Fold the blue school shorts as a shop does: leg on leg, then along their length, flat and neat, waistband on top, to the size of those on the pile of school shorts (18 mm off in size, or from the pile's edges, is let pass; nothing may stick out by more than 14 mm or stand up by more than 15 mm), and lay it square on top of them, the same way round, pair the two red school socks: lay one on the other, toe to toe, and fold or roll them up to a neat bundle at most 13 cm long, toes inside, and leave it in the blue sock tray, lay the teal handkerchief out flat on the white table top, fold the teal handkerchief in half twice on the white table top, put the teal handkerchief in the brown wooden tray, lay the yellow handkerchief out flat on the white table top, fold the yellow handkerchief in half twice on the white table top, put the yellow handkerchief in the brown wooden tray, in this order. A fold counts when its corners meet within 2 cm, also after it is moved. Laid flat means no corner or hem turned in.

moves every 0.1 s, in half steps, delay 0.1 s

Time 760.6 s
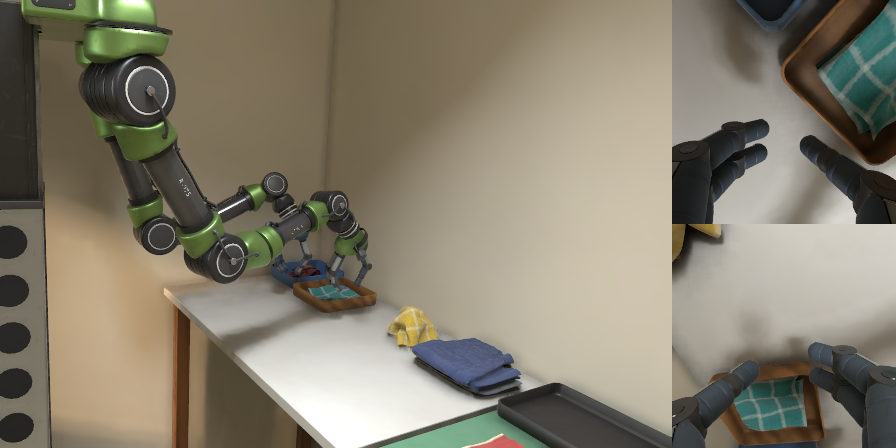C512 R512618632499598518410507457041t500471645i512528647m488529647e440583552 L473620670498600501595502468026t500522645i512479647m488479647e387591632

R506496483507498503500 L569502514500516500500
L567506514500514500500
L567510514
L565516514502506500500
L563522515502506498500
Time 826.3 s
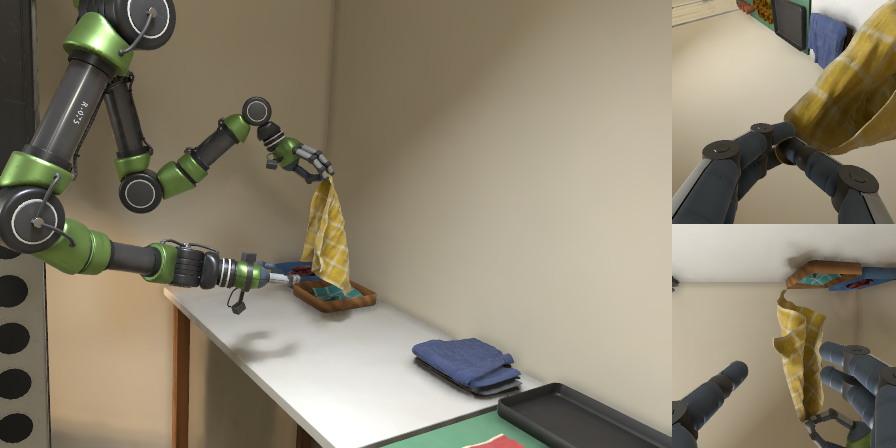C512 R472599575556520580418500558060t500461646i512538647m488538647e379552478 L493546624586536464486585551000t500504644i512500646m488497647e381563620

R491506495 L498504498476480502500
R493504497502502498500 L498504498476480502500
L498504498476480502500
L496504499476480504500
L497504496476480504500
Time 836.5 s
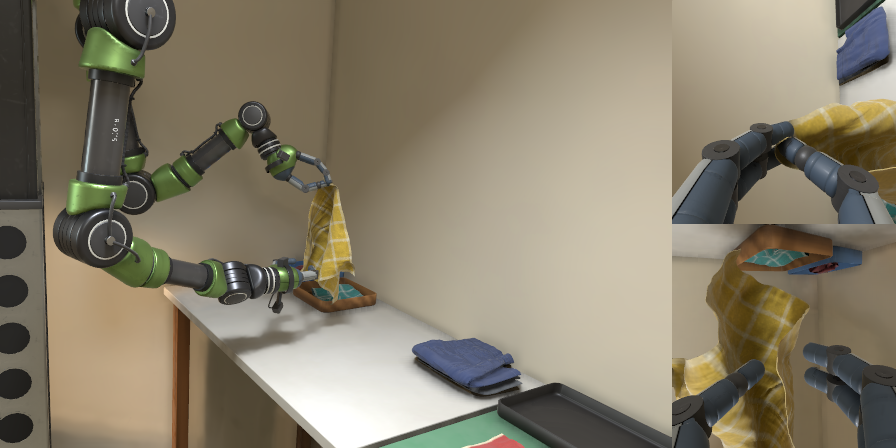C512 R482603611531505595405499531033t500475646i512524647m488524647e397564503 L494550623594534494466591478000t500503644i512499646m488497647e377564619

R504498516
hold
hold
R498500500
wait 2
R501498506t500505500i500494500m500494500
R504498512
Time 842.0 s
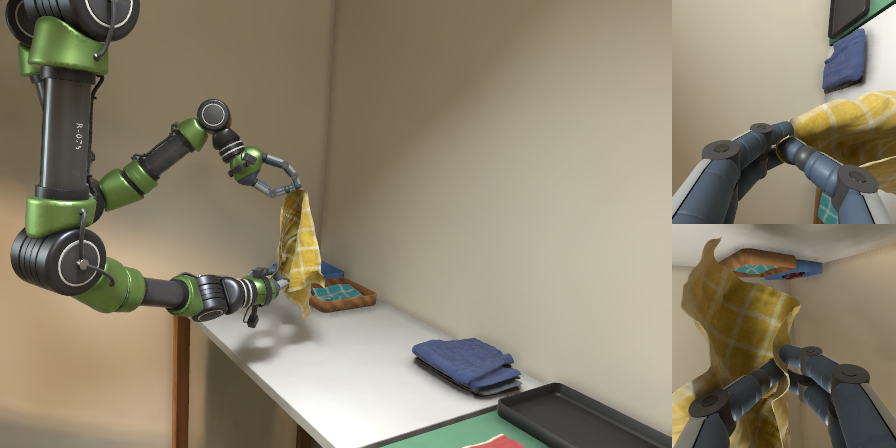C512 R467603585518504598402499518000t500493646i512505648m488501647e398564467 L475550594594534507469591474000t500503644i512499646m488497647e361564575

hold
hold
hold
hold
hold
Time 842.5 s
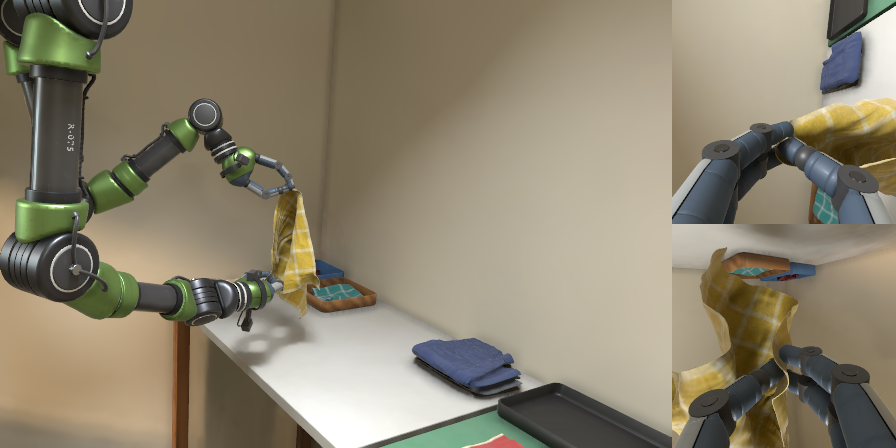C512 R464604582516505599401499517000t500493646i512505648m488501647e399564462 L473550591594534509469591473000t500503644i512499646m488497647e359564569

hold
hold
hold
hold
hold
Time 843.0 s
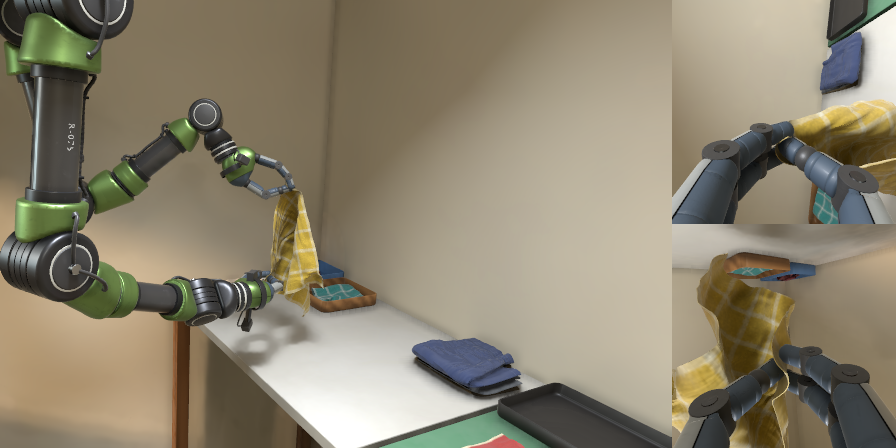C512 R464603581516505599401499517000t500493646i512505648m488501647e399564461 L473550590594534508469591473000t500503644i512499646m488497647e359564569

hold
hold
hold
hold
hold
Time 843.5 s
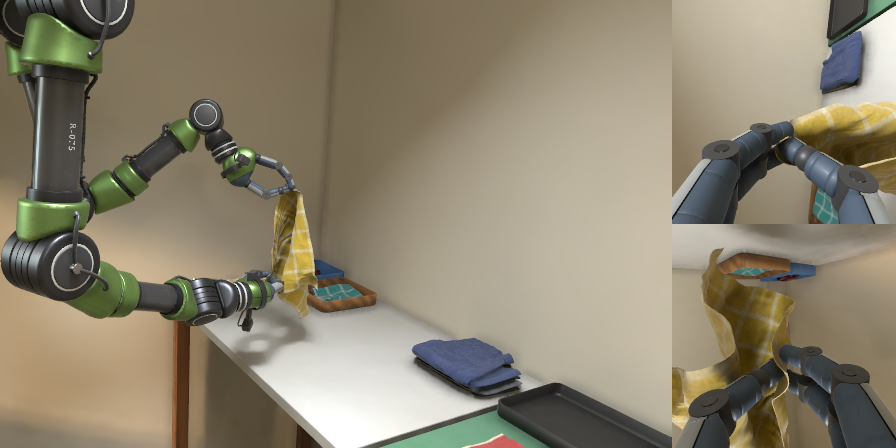C512 R464603581516505599401499517000t500493646i512505648m488501647e399564461 L473550591594534508469591473000t500503644i512499646m488497647e359564569

hold
R500498500 L498500500498498500500
R500496502 L498498500496494499500
L500498500496492499500
R500496502 L500498500494490499500
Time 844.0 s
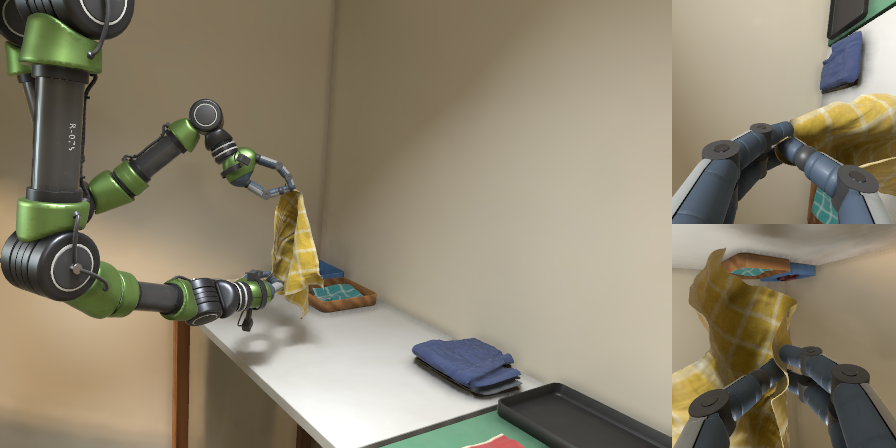C512 R465603581516505599401499516000t500493646i512505648m488501647e399564462 L473550591594534509470591472000t500503644i512499646m488497647e359564569

R500496502 L500500500494488499500
R501496504 L500500502492486499500
R503496506m500482490 L501500504491486497500
R503496506 L501500506491486497500
R503498508 L503500506490484498500
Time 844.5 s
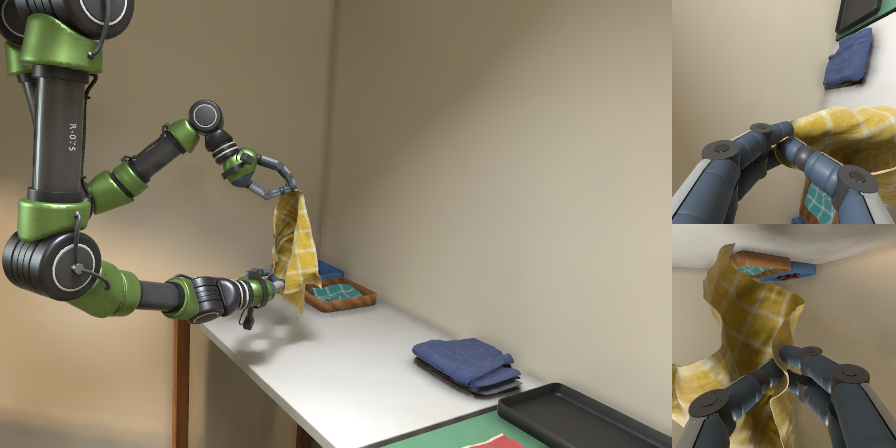C512 R465603582516505599401499517000t500493646i512505648m488501647e399565462 L474550591593534516473590464000t500503644i512499646m488497647e358564568

R503498508 L503500506488482498500
R503498510 L505500505488480498500
R505496509 L503500508488480498500
R505498509 L505500507488480498500
R505498509 L505500509485480496500
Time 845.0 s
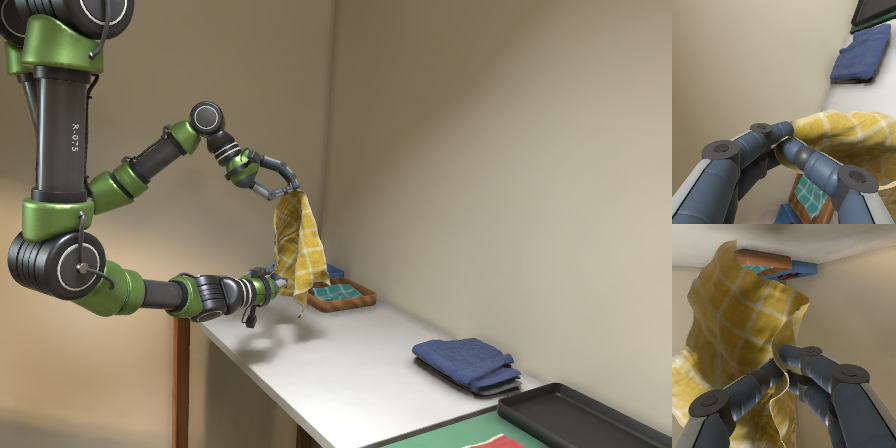C512 R466602584516505599401499516000t500493646i512505648m488501647e400565464 L475551593591534525480586454000t500503644i512499646m488497647e358564568

R505498509 L505500509483478496500
R507498509498500500500 L505500509483476496500
R509496507496500501500 L505500509483476496500
R511496504494500501500 L506500511483476496500
R512496502494500501500 L508500511481476497500
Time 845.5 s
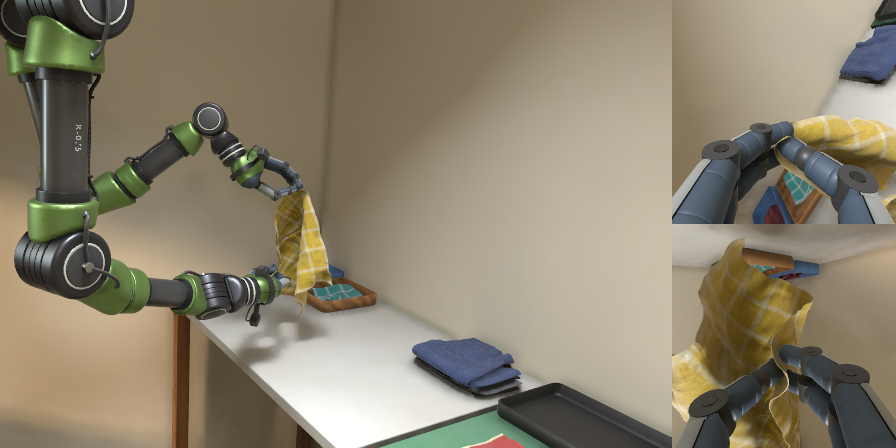C512 R468602586516506598401499517000t500493646i512505648m488501647e401565466 L476551596586536535490581442000t500503644i512499646m488497647e360564568

R514496500492500501500 L508498513481474497500
R516496498490500502500 L508500513479474497500
R516494496488502502500 L508500513479472497500
R517494493488502502500 L508500513477472495500
R519494493486502502500 L508500513477472495500
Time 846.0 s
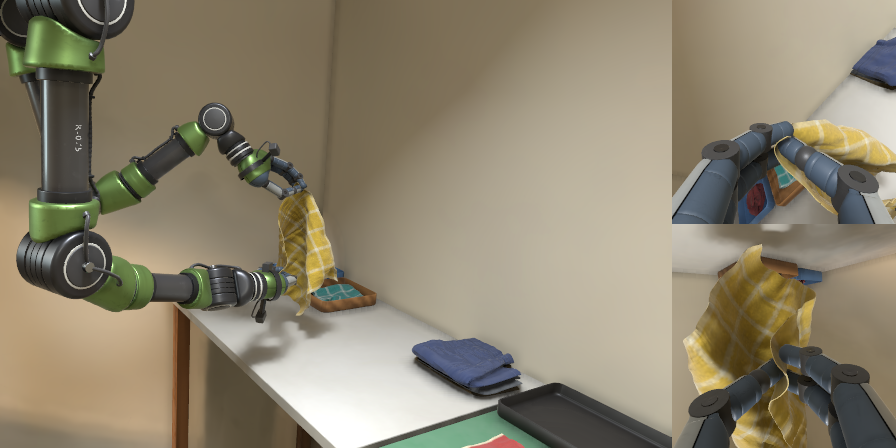C512 R472602587517512598401499517000t500493646i512505648m488501647e401565467 L478552599579540546504571430000t500503644i512499646m488497647e363563568

R521492491486500502500 L508500515477472495500
R521490491484500502500 L508502515477472495500
R523490488484500502500 L511500517477472495500
R523488488482500503500 L511500517477472495500
R526486486482502503500 L511500517475472496500
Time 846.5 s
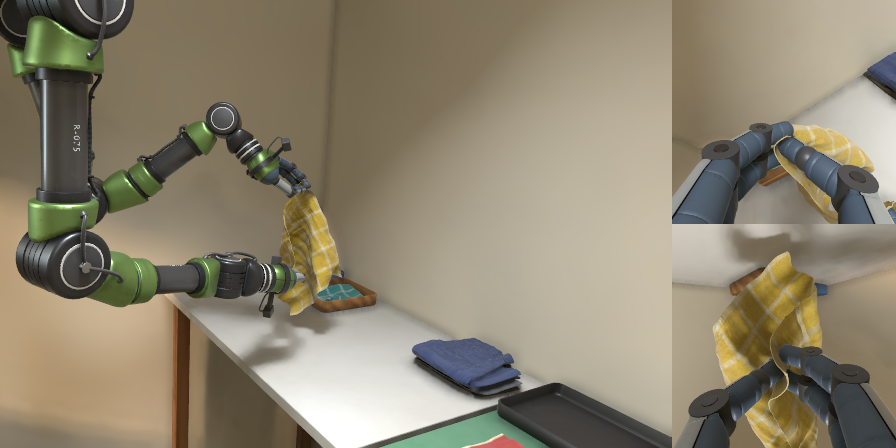C512 R476601585517523596402499518000t500493646i512505648m488501647e401565467 L480552602570546554522558422000t500503644i512499646m488497647e366562569

R524484486480502503500 L509500517475472496500
R526484486478502503500 L509498517473472496500
R524482486478500503500 L509500517473472496500
R524482486476498504500 L509500517473472494500
R526482484476500504500 L511500519473472494500
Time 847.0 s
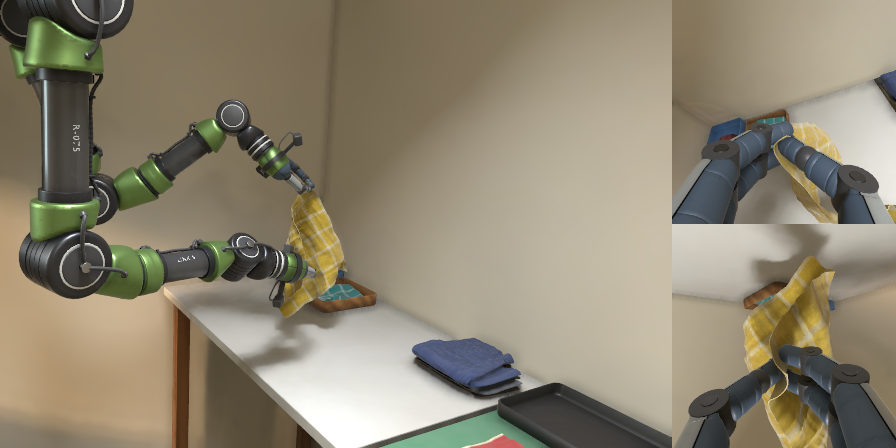C512 R482598582517537591402499519000t500493646i512504648m488501647e401565468 L483553606560555558540542419000t500503644i512499647m488497647e372561571

R526478486476500504500 L511500519473472494500
R528474486476500504500 L511500519473472494500
R528472488476500504500 L509500517473472494500
R528472486474500504500 L509500519473474494500
R528470488474500504500 L509498519473474494500
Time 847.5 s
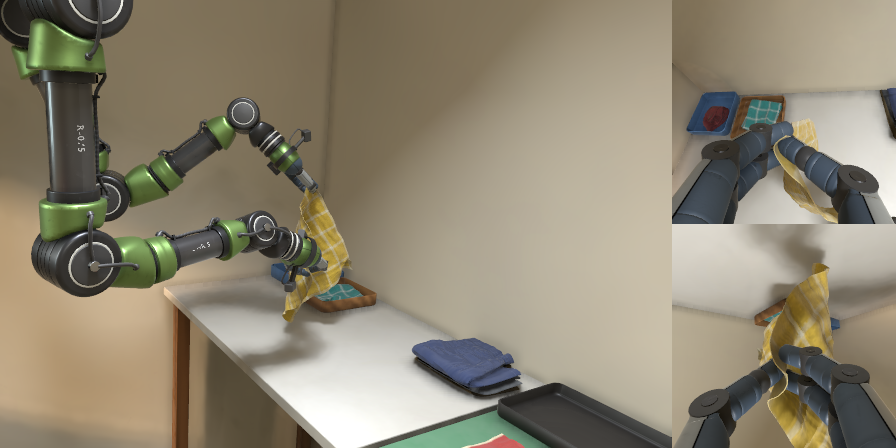C512 R489594579516552584402499519000t500493646i512504648m488501647e404565471 L485553611550565557558524422000t500503644i512499647m488497647e376559573

R528468488474500504500 L509500519471474494500
R529466490476498500500 L509500517471474494500
R527466490477496495500 L509500519471474494500
R527464492478492489500 L509500519473476494500
R527464492480490485500 L509498519473476494500
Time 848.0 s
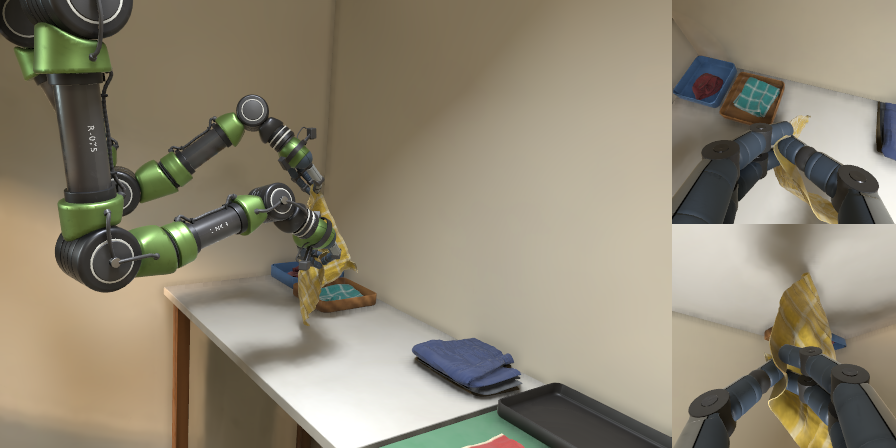C512 R495588576514567573402502518000t500494646i512504648m488501647e410565477 L487554615542575551573505432000t500503644i512499647m488497647e381556576

R527462494479488483500 L509500517473476494500
R525460494479488483500 L509500517473476494500
R526460496479488483500 L507500517473478494500
R524460496479488483500 L507500517473480494500
R524460498481488483500 L507500517473480494500
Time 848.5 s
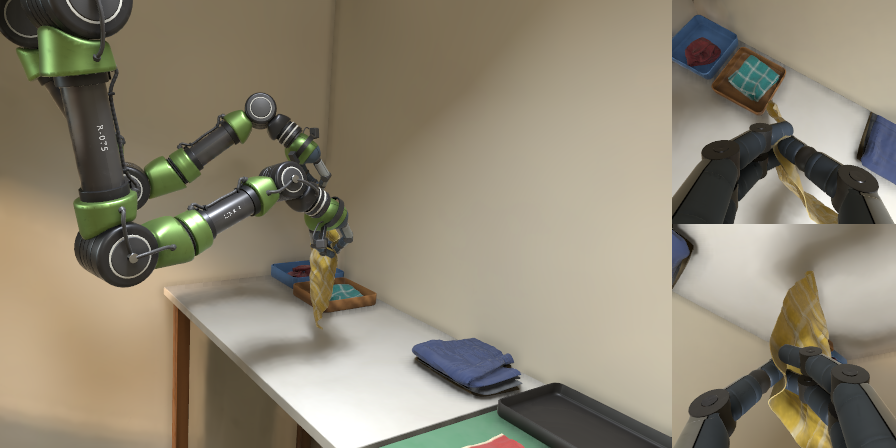C512 R501580575517576563401515508000t500494646i512504648m488501647e415564482 L490554618537583542584490446000t500503644i512499647m488497647e385554579

R522460501481488485500 L507500517475480494500
R520460501481488485500 L506498515475480494500
R518462501481488485500 L506500513475480494500
R519462503481488485500 L506498513475482494500
R517464504484488486500 L506500513477482493500
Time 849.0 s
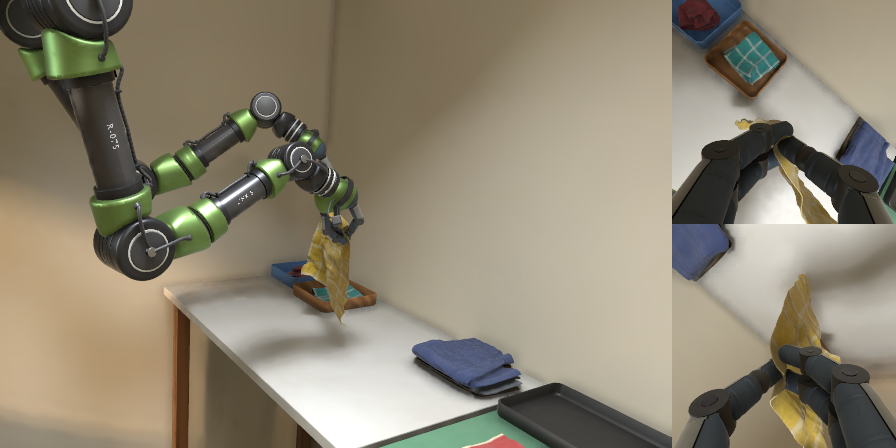C512 R506572574521582553404527496000t500494646i512504648m488501647e420563487 L492555622535589530590477462000t500503644i512499647m488497647e387552582

R517464506484490486500 L504500514477484493500
R515466504486490488500 L504500512479484495500
R509476503491494491500 L501500508485490496500
hold
L498498500498498498500
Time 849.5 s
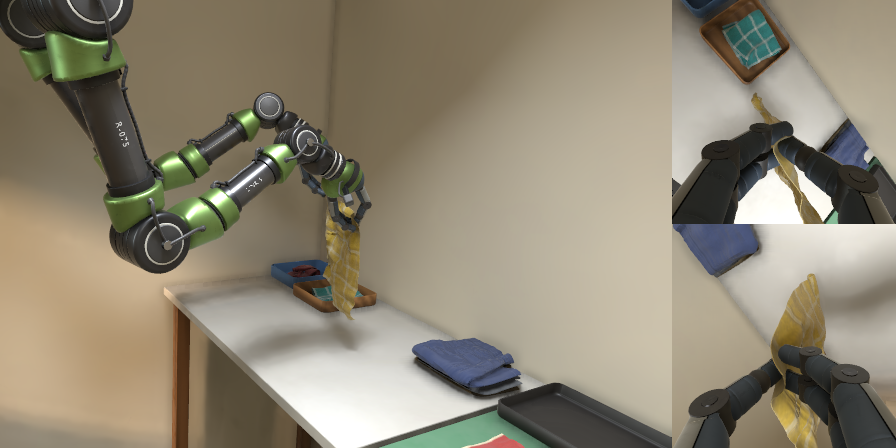C512 R510565575525586545407535485000t500494646i512504648m488501647e425561492 L493555624536591520592469478000t500503644i512499647m488497647e388551585

R498496498
hold
hold
R504490501495498497500 L500498502494496499500
R509480503491494493500 L503500506487492496500
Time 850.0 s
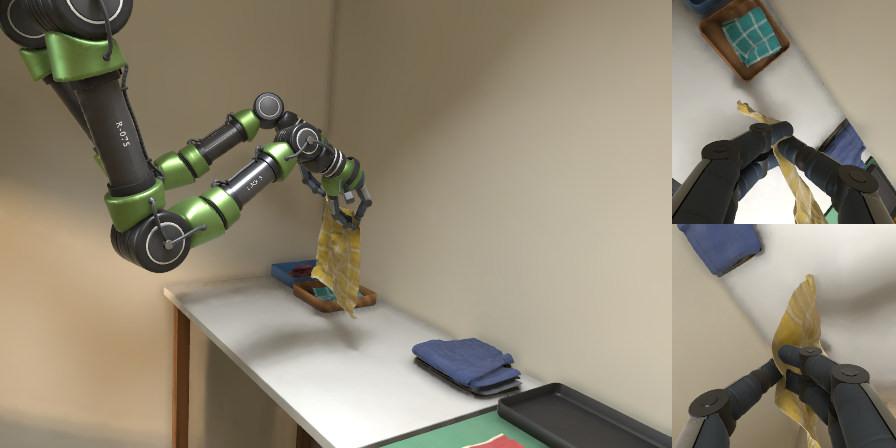C512 R510565575525586545408535485000t500494646i512504648m488501647e425561492 L493555625536591519592468479000t500503644i512499647m488497647e388551585

R511472504486492490500 L503500510481488495500
R511472504486492490500 L503500510481486495500
R509474507488494490500 L502498510483488496500
R509476505491494491500 L501498508483488496500
R507478503493494493500 L501498506485490496500
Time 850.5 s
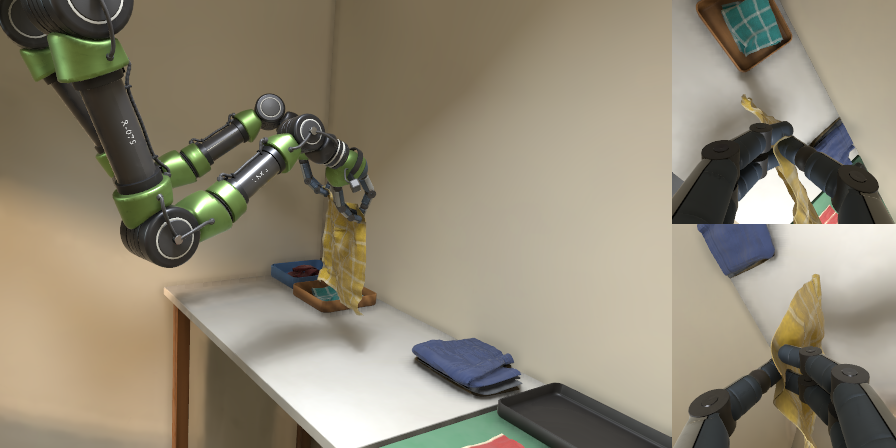C512 R513560576528587539411539478000t500494646i512504647m488501647e428559496 L494555626538592511593464490000t500503644i512499647m488497647e388550587

R506480501493494493500 L501500504485490496500
R504484501493496495500 L501500504487492496500
R504486501 L498500502489492496500
R502490500495498497500 L498500502491494497500
L498500500491494497500
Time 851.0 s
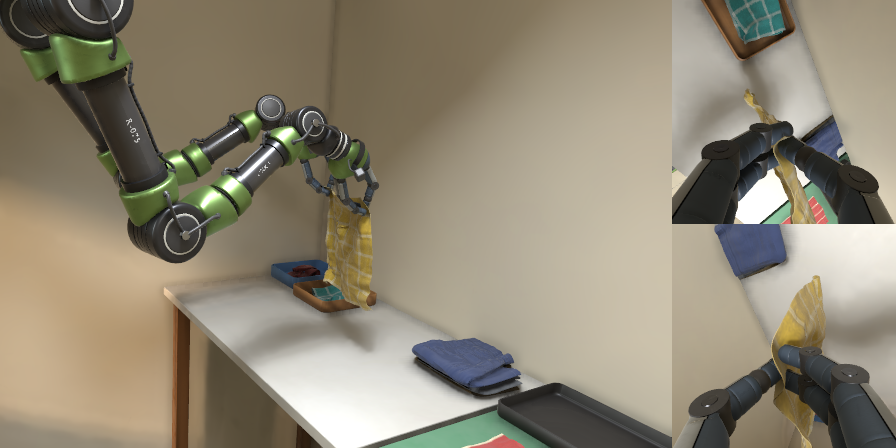C512 R515556577531588536413542473000t500494646i512504647m488501647e430558498 L495556627539592504592460500000t500503644i512499647m488497647e388550588

R500496498 L498498500
hold
hold
R498498498
hold
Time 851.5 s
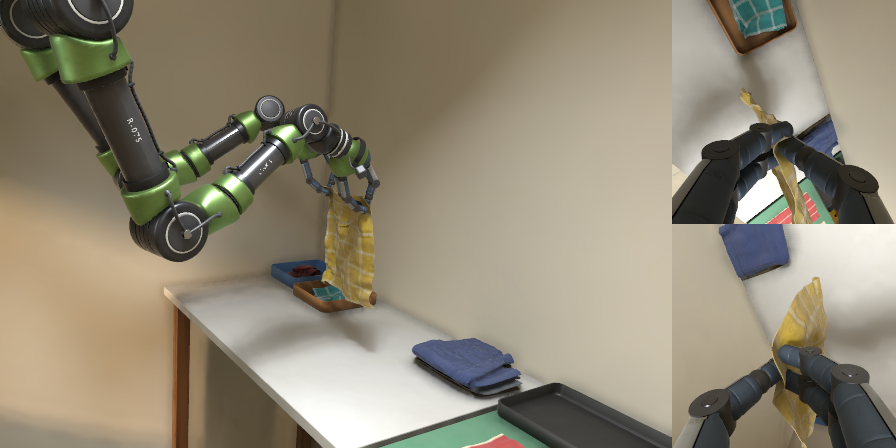C512 R515556577532588535414542471000t500494646i512504647m488501647e430558499 L495556628540591502591459504000t500503644i512499647m488497647e388550588

hold
hold
hold
L499498496
hold
hold
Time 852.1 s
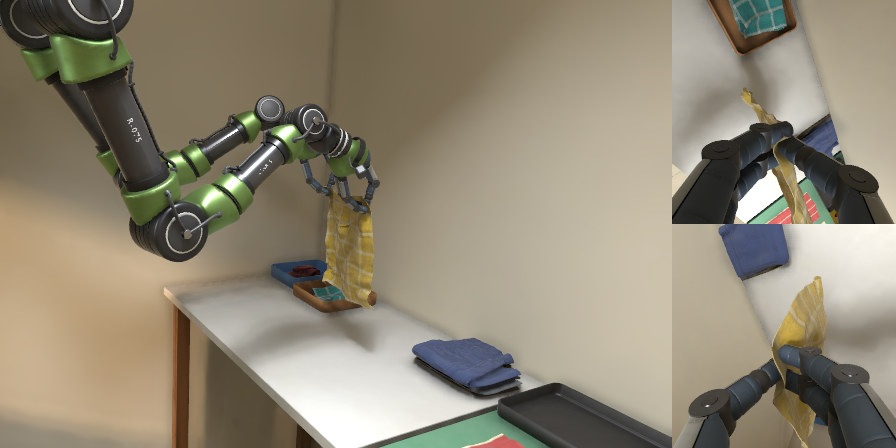C512 R515556577532588535414542471000t500494646i512504647m488501647e430558499 L495556628540591502591460503000t500503644i512499647m488497647e388550588

L498498498
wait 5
R498502498 L498502498
R498516498e502516502 L498516498e504514501
R498534498e502534502 L498534498e504532501
R498552498e502550500 L498552498e502548502
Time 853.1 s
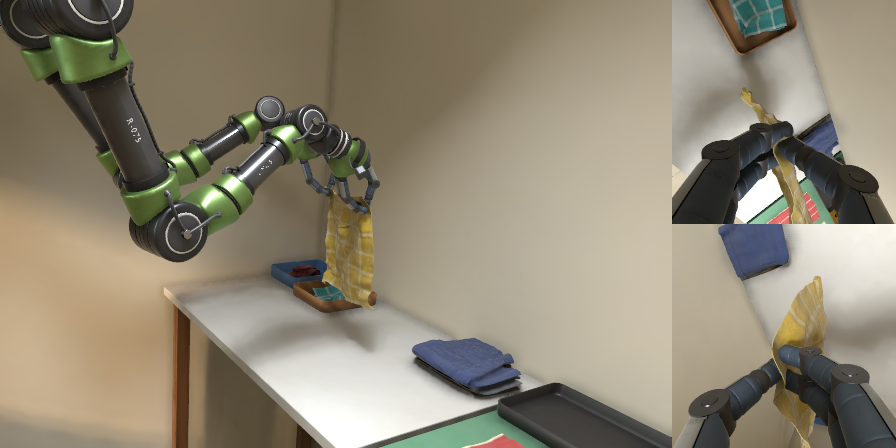C512 R515556577532588535414542471000t500494646i512504647m488501647e430558499 L495556628540591502591459503000t500503644i512499647m488497647e388550588

R500562498e500554498 L498562498e500554500
R500560498e500554498 L498560498e500552500
R498556498e500552500 L498556498e502550502
R498548498e502550502 L498548498500500500500e505548503
R498542498e505548503 L498540498e507546503
